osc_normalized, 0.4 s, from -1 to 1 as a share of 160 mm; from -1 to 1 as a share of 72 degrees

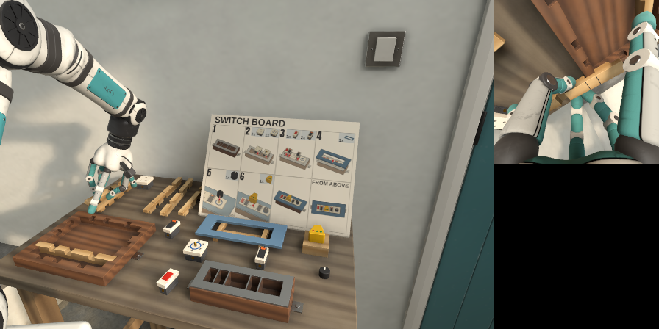R 605 32 86, -6 41 -91, 27 89 38, 13, tips 0 -16 147, 101 -33 139, 8 12 147, -8 12 146, -101 -33 139. Base. Camera -176 -328 497, 91 -5 -40, -6 -100 -2

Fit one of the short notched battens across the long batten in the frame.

[-0.424, 0.197, 0.062, -0.192, -0.020, -0.039, 1.00, 0.000, 0.000, 0.000, -0.033, 0.013, 0.020, 0.007, -0.001, 0.002, 0.000, 0.000, 0.000, 0.000, 0.000, 0.000, 0.000, 0.000, 0.000]
